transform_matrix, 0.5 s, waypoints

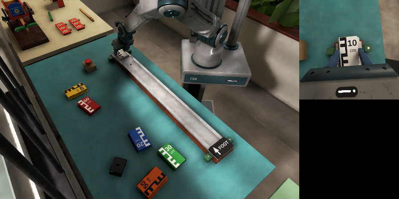R 6 -484 50, -36 -31 -88, -66 75 1, 55. Base. Camera 998 -218 785, -65 -6 -75, -9 100 -1
matrix: -0.657 -0.660 -0.364 0.006 -0.581 0.751 -0.313 -0.484 0.480 0.005 -0.877 0.050; gripper: 0.055
base: 0.000 0.000 0.000

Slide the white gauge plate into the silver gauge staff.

matrix: -0.657 -0.660 -0.364 0.058 -0.582 0.752 -0.311 -0.435 0.479 0.007 -0.878 0.050; gripper: 0.045
